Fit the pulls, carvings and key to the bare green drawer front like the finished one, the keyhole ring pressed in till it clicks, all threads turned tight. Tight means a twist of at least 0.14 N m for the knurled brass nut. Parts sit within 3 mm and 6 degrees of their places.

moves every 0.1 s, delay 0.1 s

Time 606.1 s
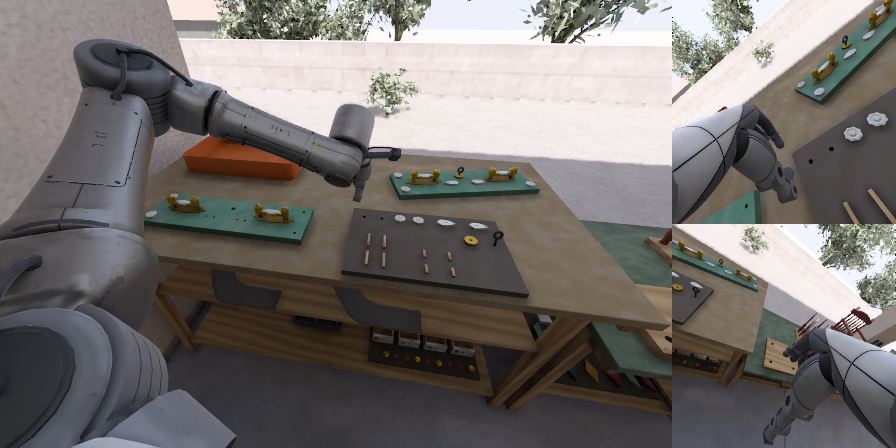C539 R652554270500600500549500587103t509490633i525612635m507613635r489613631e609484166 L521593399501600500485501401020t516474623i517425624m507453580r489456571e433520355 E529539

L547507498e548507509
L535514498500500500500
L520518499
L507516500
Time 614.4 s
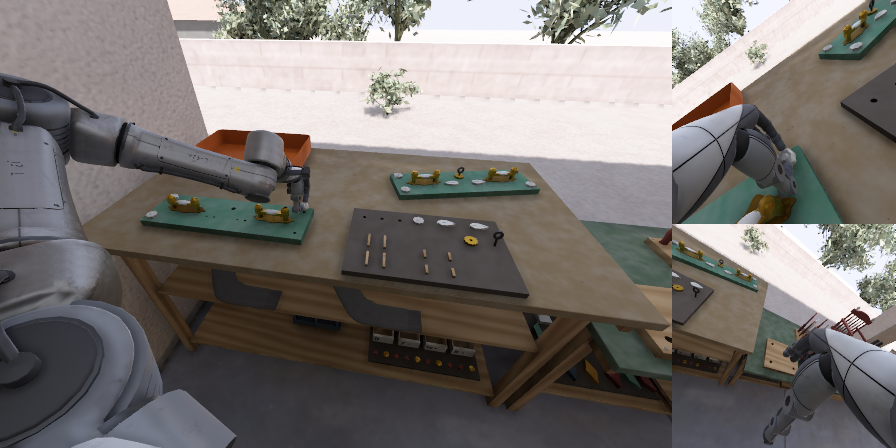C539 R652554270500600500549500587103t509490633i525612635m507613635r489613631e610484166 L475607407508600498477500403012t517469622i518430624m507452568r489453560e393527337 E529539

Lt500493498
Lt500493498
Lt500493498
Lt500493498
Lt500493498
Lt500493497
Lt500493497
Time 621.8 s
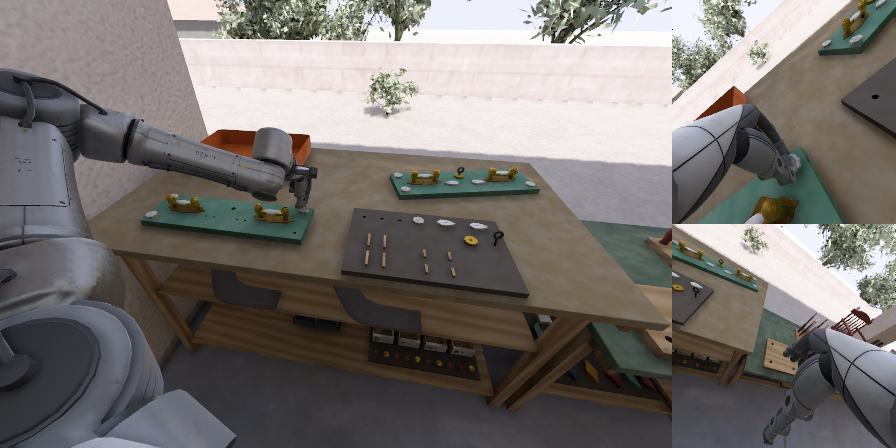C539 R652554270500600500549500587103t509490633i525612635m507613635r489613631e610484166 L475606407500600500477500403000t518457622i520444624m507452574r489455565e396526339 E529539

Li500503499
Lt500498499
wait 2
L500500499i501502498
L500502499
L500503499
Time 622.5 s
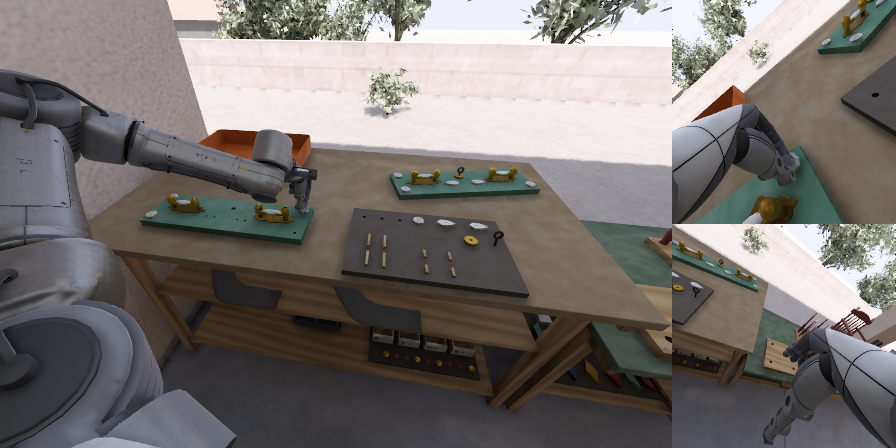C539 R652554270500600500549500587103t509490633i525612635m507613635r489613631e610484166 L475607407500600500477500403000t518457622i520444624m507453574r489455565e396527339 E529539

L499503499
L499503499
L499503499t501496498i501505498
L500504499m500500498r500500498
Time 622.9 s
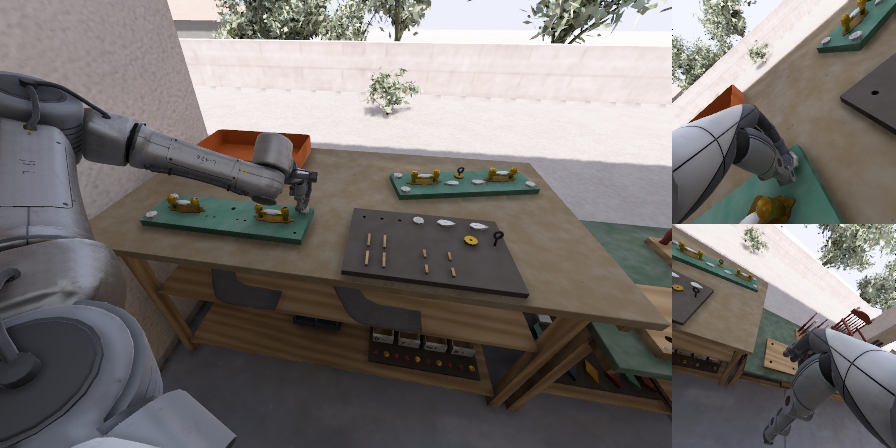C539 R652554270500600500549500587103t509490633i525612635m507613635r489613631e610484166 L475608407500600501477500403000t519457622i520444623m507453574r489455565e396527340 E529539

L499505499t501496499m500500497r500499497
L499505499i500505498
L499499499t500495499m500499498
Lt500495499r500500499
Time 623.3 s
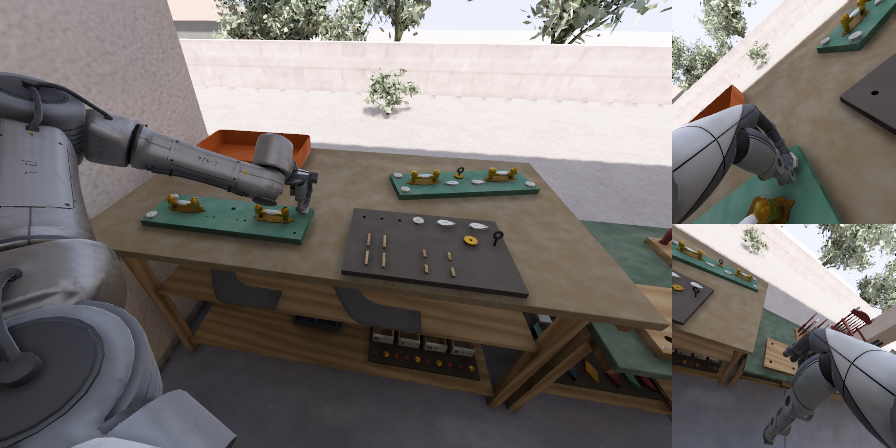C539 R652554270500600500549500587103t509490633i525612635m507613635r489613631e610485166 L476609407500600501477501403000t519456621i520444623m507452571r489454563e396527340 E529539

Lt500495499
hold
hold
hold
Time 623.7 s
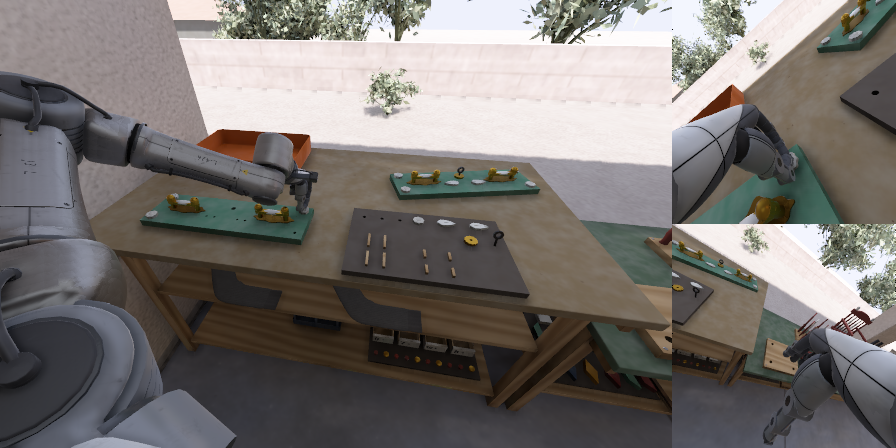C539 R652554270500600500549500587103t509490633i525612635m507613635r489613631e610484166 L475608407500600500477500403000t519456622i520444624m507452570r489454562e396527340 E529539

L498495499
L496491499t500502499i500499499m500500502r500501502
L493489500t498512500i498488500m500501505r500501506
L491489501t497517500i497481500m499501509r500502509
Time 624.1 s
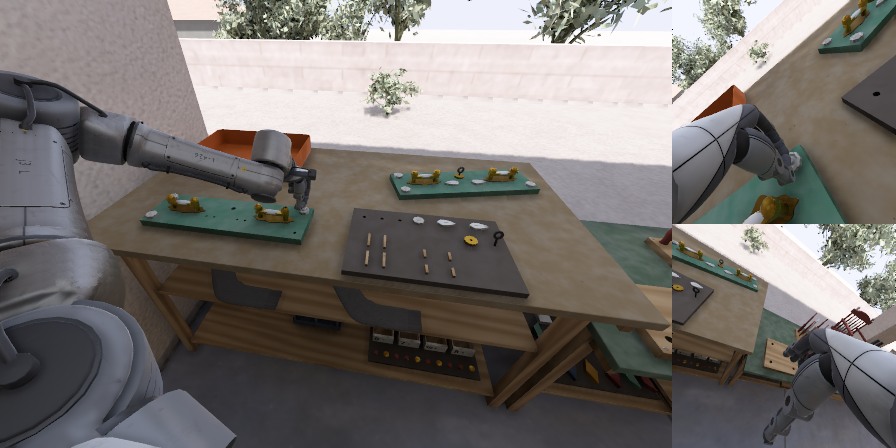C539 R652554270500600500549500587103t509490633i525612635m507613635r489613631e610484166 L474606407500600500477500403000t518460622i519440623m507452572r489456565e395526338 E529539

L493492501t498515500r500501506
Lm500501504r500500503
Lm500500502r500500501
hold
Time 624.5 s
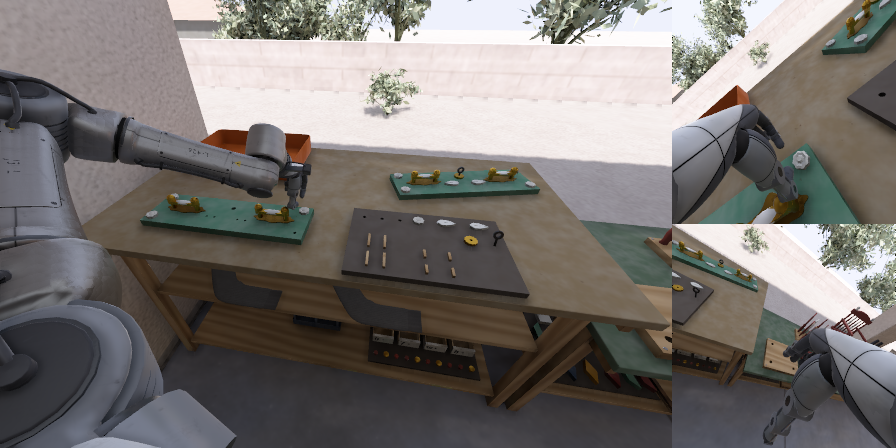C539 R652554270500600500549500587103t509490633i525612635m507613635r489613631e610484166 L472604407500600500477500403019t516474622i517425624m507453580r489457571e394526337 E529539

hold
L501501498500503500500t500501500i500499500
L503505498500505500500
L506509498500508500500
L508512498500511499500
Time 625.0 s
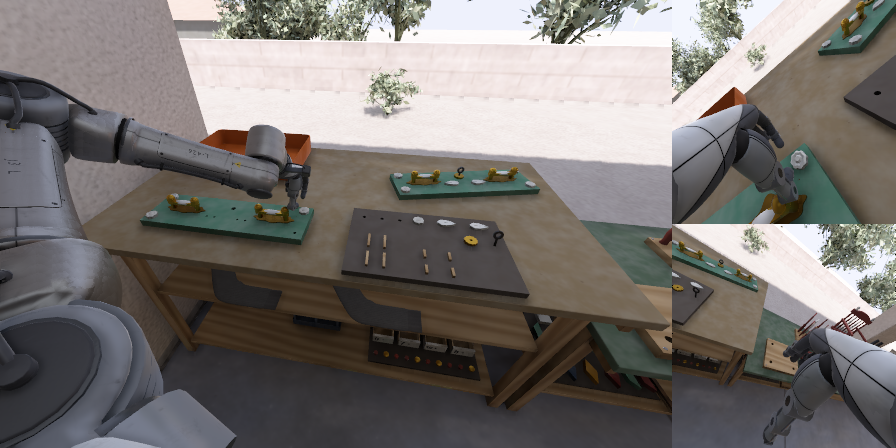C539 R652554270500600500549500587103t509490633i525612635m507613635r489613631e610484166 L473606407499600500472500404021t516475622i517424624m507453580r489457571e394526338 E529539

L505513498500509499500
L501512498500504500500
L500507499500501500500
hold
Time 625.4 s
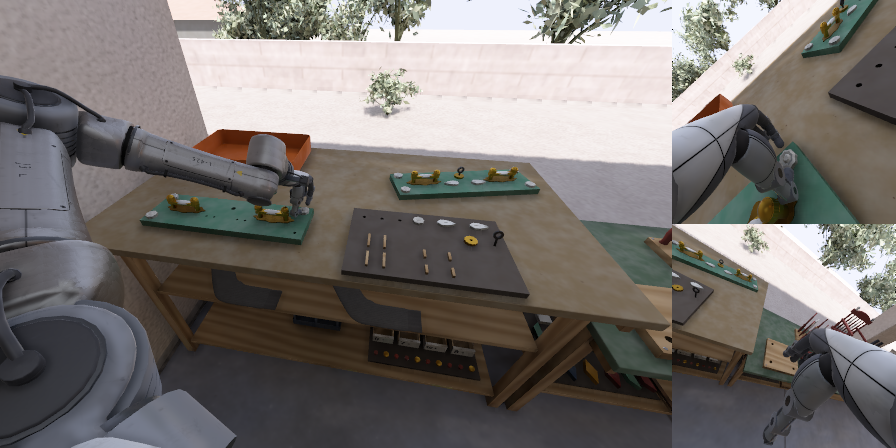C539 R652554270500600500549500587103t509490633i525612635m507613635r489613631e610484166 L475611407500600500462500407021t516475622i517424624m507453580r489457571e395528339 E529539

L500500499
hold
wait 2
Lt500497501i500504500
Lt501495501i501505500
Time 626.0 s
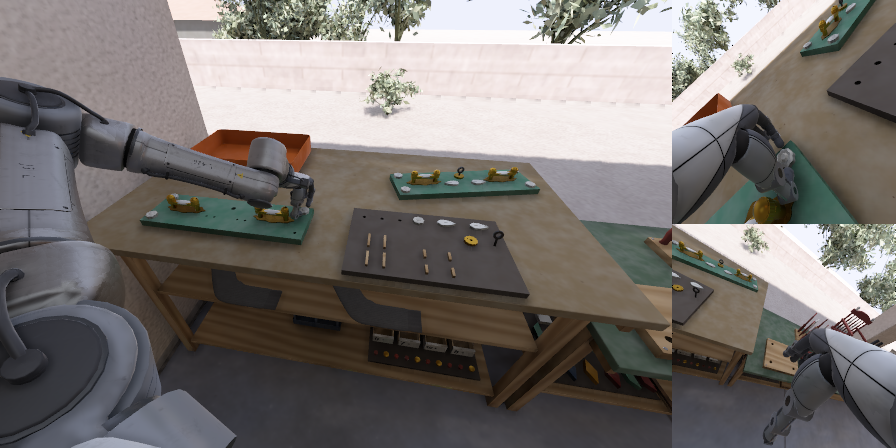C539 R652554270500600500549500587103t509490633i525612635m507613635r489613631e610484166 L475612407500600500462500407020t516475622i517424624m507453580r489457571e395529339 E529539

Li501505500
Lt501495500i501505500
Lt501494500i500505500
Lt500498499i500502499
Lt500496498i500504498m500500498r500500498
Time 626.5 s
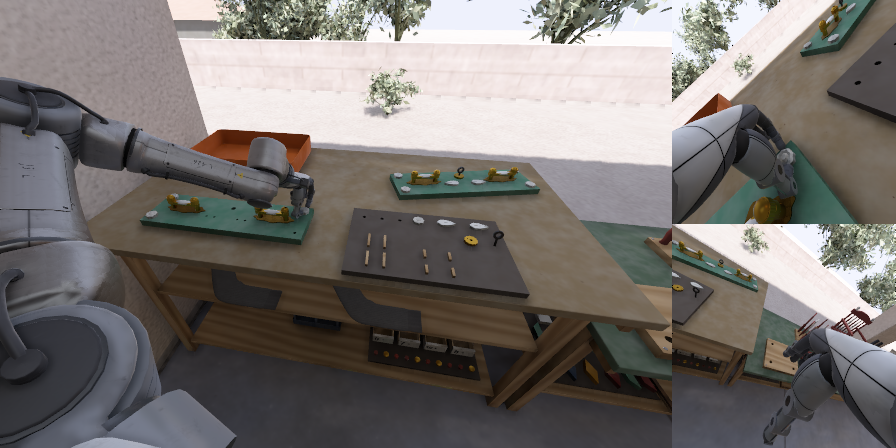C539 R652554270500600500549500587103t509490633i525612635m507613635r489613631e610484166 L475611407500600500462500407012t516469623i518429624m507453580r489457571e394529339 E529539

Lt500495498m500500496r500500497
Lt500495499i501505498r500500497
Lt500495499m500500497r500500497
Lt500495499m500500497r500500497
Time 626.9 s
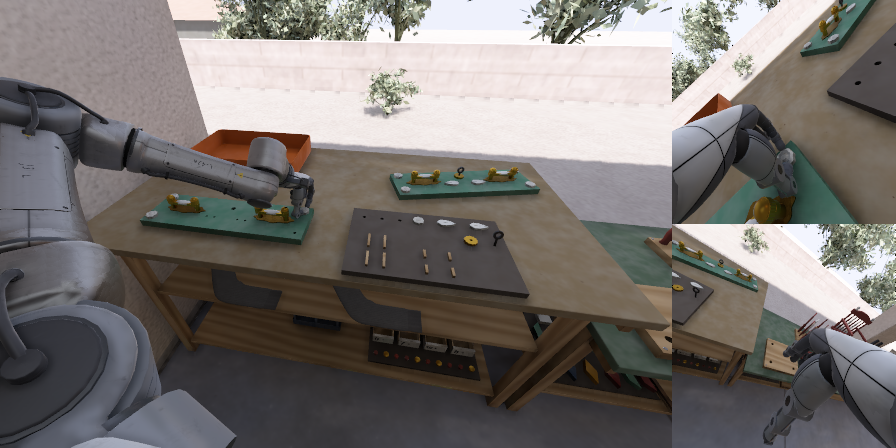C539 R652554270500600500549500587103t509490633i525612635m507613635r489613631e610484166 L475611407500600500462500407011t517469622i518430623m507453576r489457568e394528339 E529539

Lt500495499m500500497r500499497
hold
hold
L499501499500497500500
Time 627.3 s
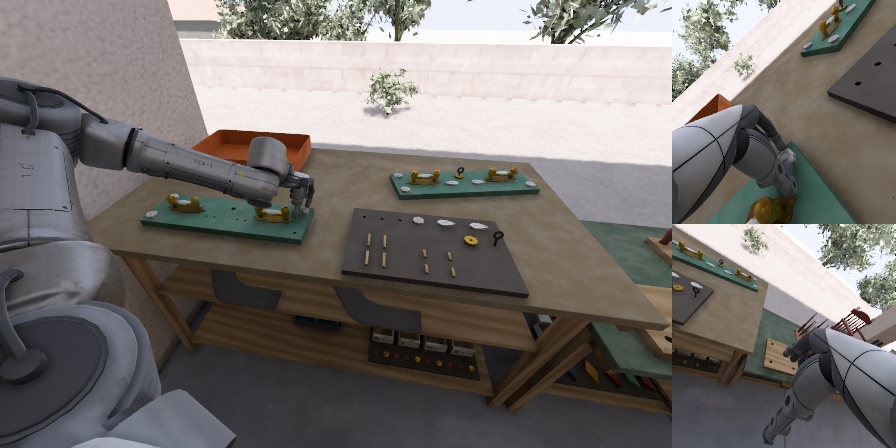C539 R652554270500600500549500587103t509490633i525612635m507613635r489613631e610484166 L475611407500600500462500407011t517468622i518431623m507453573r489456565e394528339 E529539

L499501499500492500500
L499501499500488500500
L500501499500486500500
L500501499500489500500t500496499m500500499r500499499
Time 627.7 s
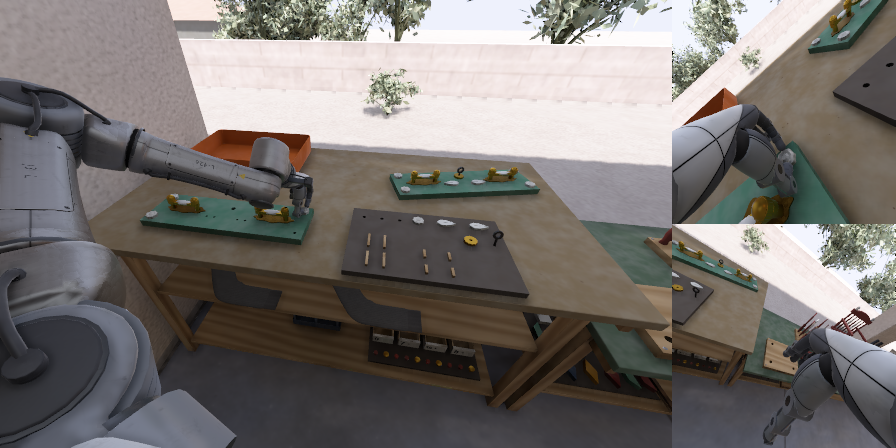C539 R652554270500600500549500587103t509490633i525612635m507613635r489613631e610485166 L475611407500600500475500403011t517468622i518431623m507453573r489456565e396529340 E529539

hold
hold
L499499499
hold
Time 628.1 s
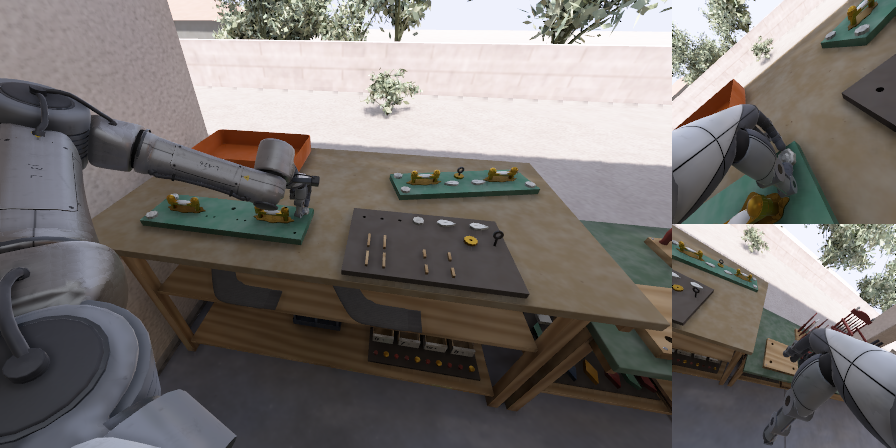C539 R652554270500600500549500587103t509490633i525612635m507613635r489613631e610485166 L475611407500600500481500402011t517468622i518431623m507453572r489455564e396529341 E529539

hold
Lt500495499i500504499m500499499
Lt500495499r500500499
Lt500498500i500502500m500500499
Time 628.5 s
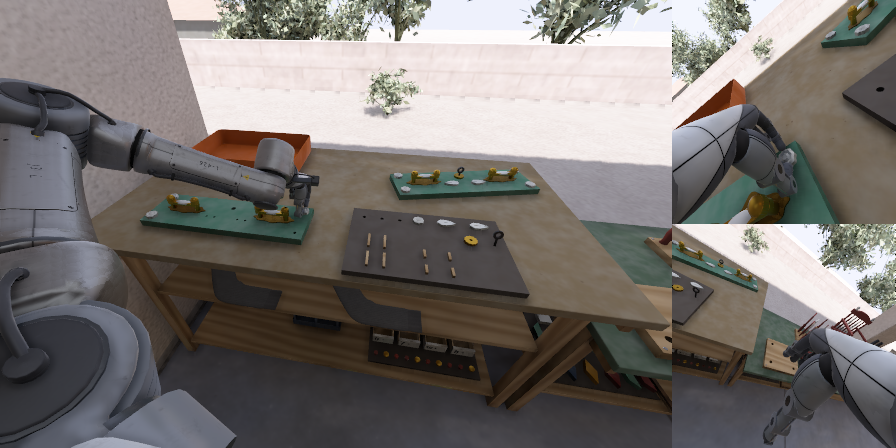C539 R652554270500600500549500587103t509490633i525612635m507613635r489613631e610484166 L475611407500600500481500402011t517468622i518431623m507452572r489455564e396529340 E529539

Lt500501500i501500500m500501501r500500501
Li500499500r500500501
Lt500502500
Li500498500
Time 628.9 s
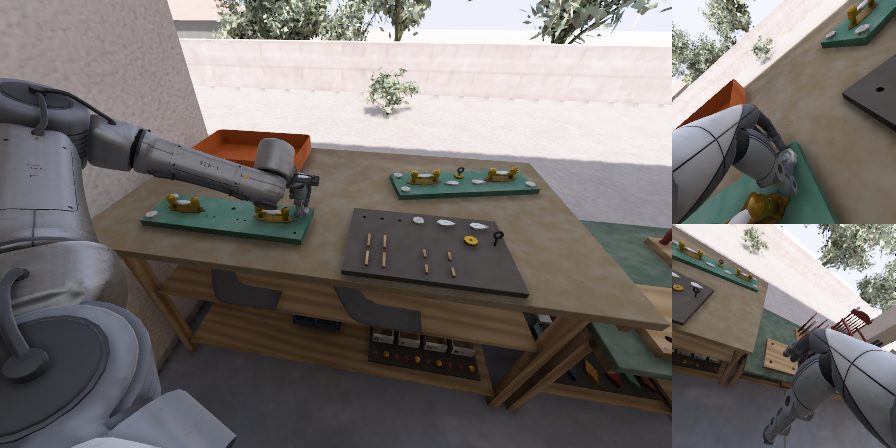C539 R652554270500600500549500587103t509490633i525612635m507613635r489613631e610484166 L475611407500600500481500402012t516469622i518430623m507453572r489455564e396529340 E529539

Lt500503500i500497500
Lt499504500i499495500
Lm500500502r500501502
Lm500500505r500501504
Lt500501500i500499501m500500506r500501505
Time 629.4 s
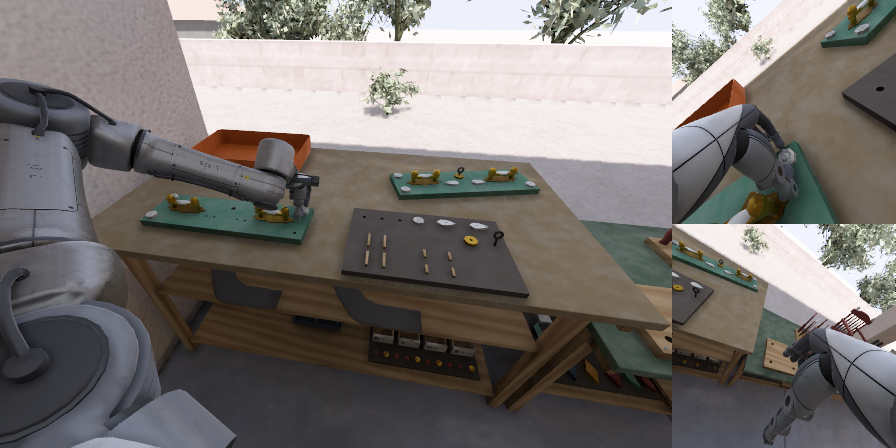C539 R652554270500600500549500587103t509490633i525612635m507613635r489613631e610484166 L475611407500600500481500402018t516473622i517425623m507453574r489455565e396529340 E529539

L500497500t500501500r500501504
L500494500m500500503r500501503
L499488499
L497483499r500500501
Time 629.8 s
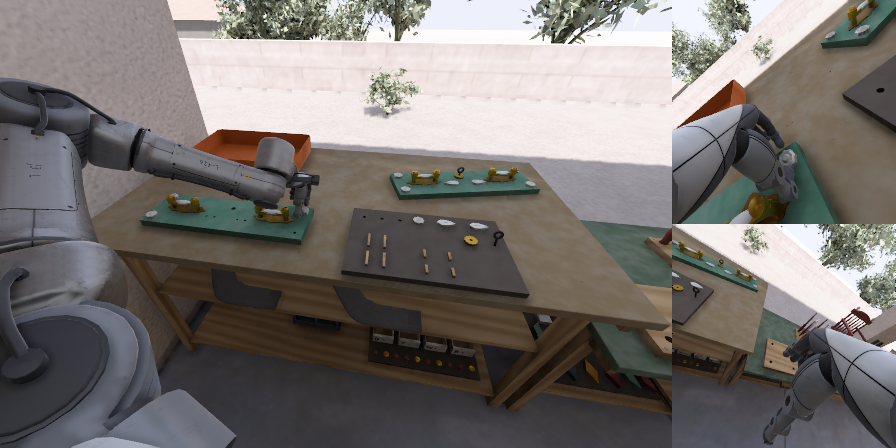C539 R652554270500600500549500587103t509490633i525612635m507613635r489613631e610484166 L475610407500600500481500402019t516474622i517424624m507453579r489457570e396528340 E529539

L494484500
L492489501
L494493501
L497497500
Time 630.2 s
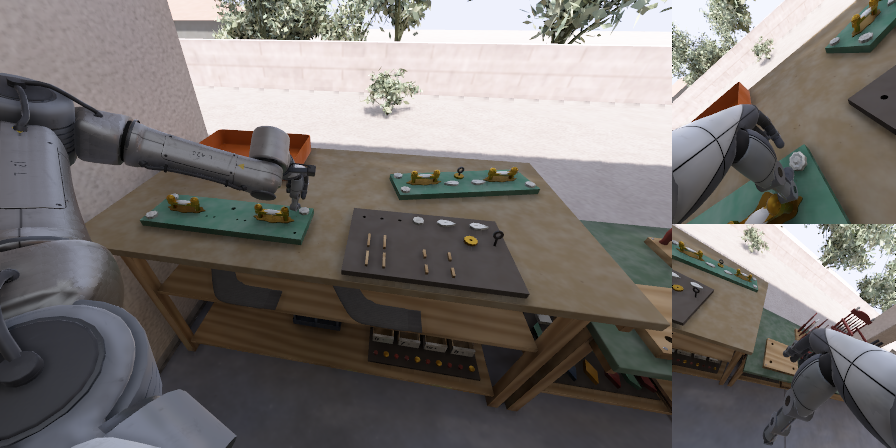C539 R652554270500600500549500587103t509490633i525612635m507613635r489613631e610484166 L473604407500600500481500402020t516474622i517424624m507453580r489457571e394527338 E529539

hold
hold
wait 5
L500493499
L501485499t500501500i500499500
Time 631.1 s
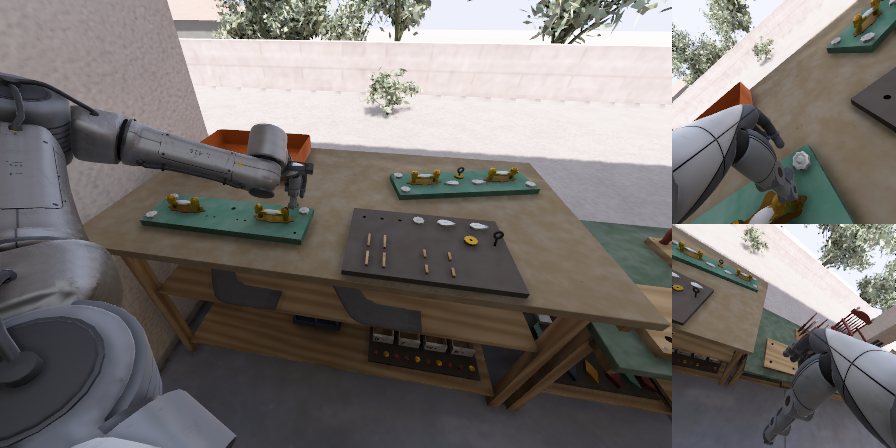C539 R652554270500600500549500587103t509490633i525612635m507613635r489613631e610484166 L472604407500600500481500402020t516474622i517424624m507453580r489457571e394526337 E529539

L510477498500499500500
L522474496
L538479494
L548486493e535494522
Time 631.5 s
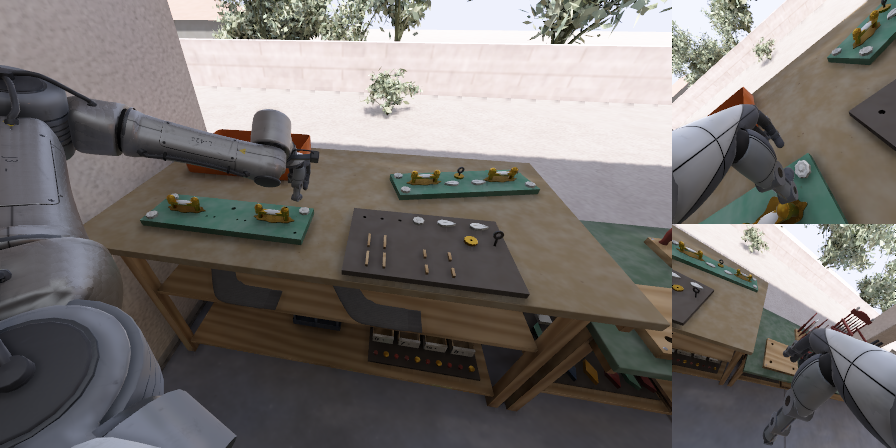C539 R652554270500600500549500587103t509490633i525612635m507613635r489613631e610484166 L479595407500600500482500402021t515475622i517423624m507453580r489457571e399524340 E529539

L553493492
L553496492
L552499492
L552499492e546500519
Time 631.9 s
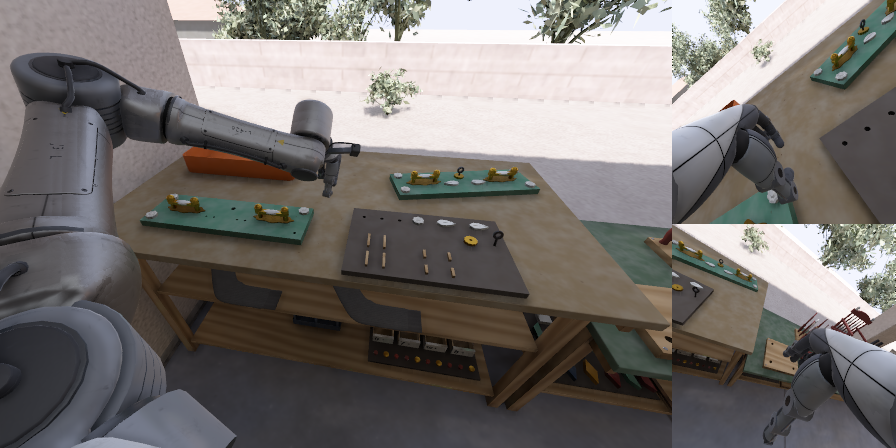C539 R652554270500600500549500587103t509490633i525612635m507613635r489613631e609484166 L501592404500600500482500402021t515475622i517423624m507453580r489457571e415523350 E529539

L553499492
L553499492
L552499492500499500500
L552500492e552503510
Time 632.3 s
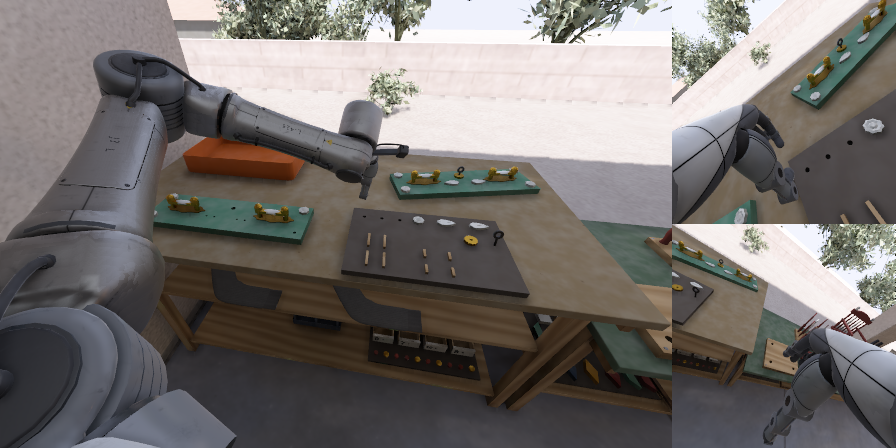C539 R652554270500600500549500587103t509490633i525612635m507613635r489613631e609484166 L524592400500600500483499402021t515475622i517423624m507453580r489457571e436524356 E529539

L552502492e552504507
L550505492e550506504
L541511493e542509502
L529516495
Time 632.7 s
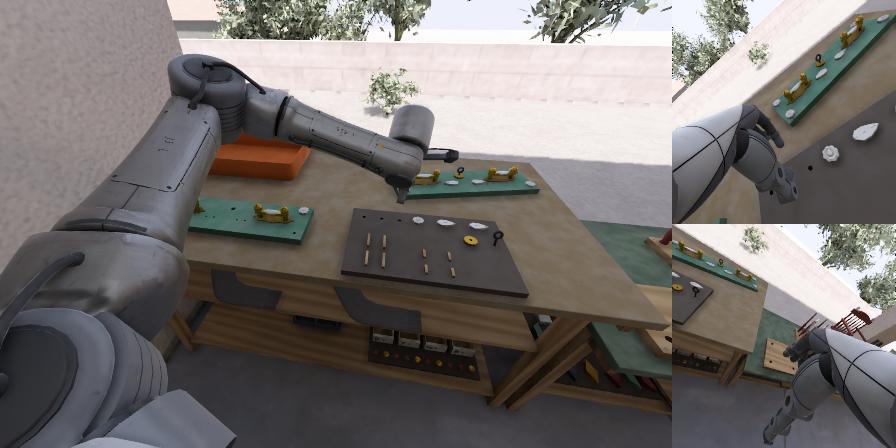C539 R652554270500600500549500587103t509490633i525612635m507613635r489613631e609484166 L546594397499600499483499401021t515475622i517423624m507453580r489457571e456526358 E529539

L514516498
L503513499
L498508500
hold
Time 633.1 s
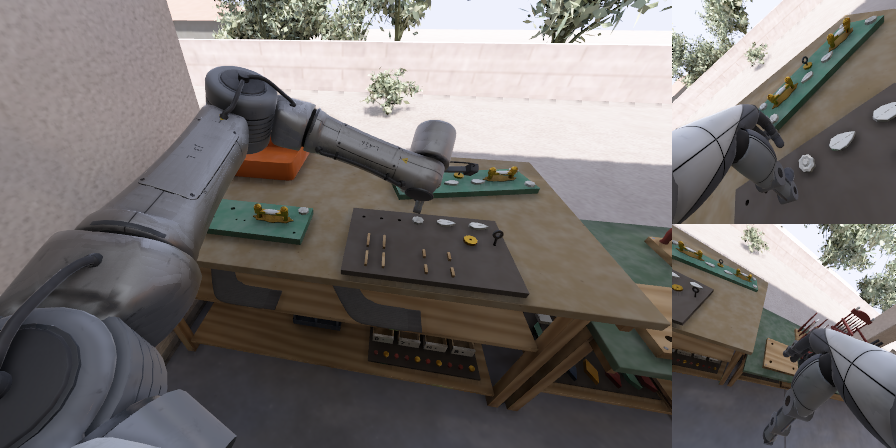C539 R652554270500600500549500587103t509490633i525612635m507613635r489613631e609484166 L552601396499600499483499401021t515475622i517423624m507453580r489457571e460529359 E529539

hold
hold
hold
hold
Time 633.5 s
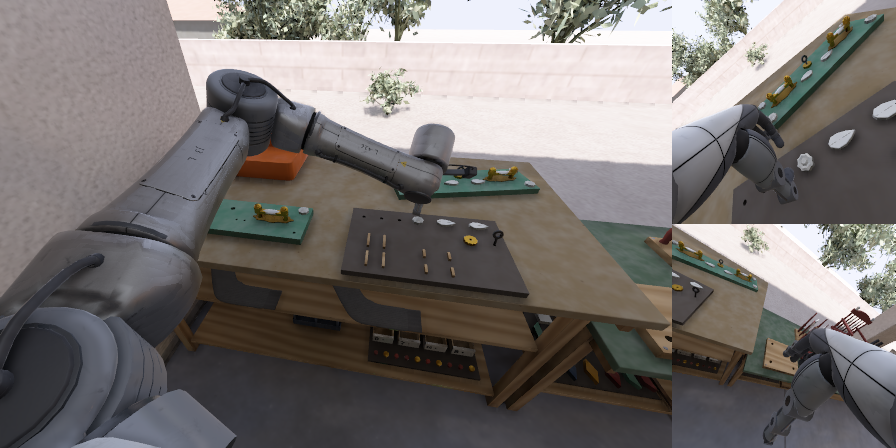C539 R652554270500600500549500587103t509490633i525612635m507613635r489613631e609484166 L552601397500600500483500401021t515475622i517423624m507453580r489457571e460530359 E529539

L497500500
hold
hold
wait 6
L504503499
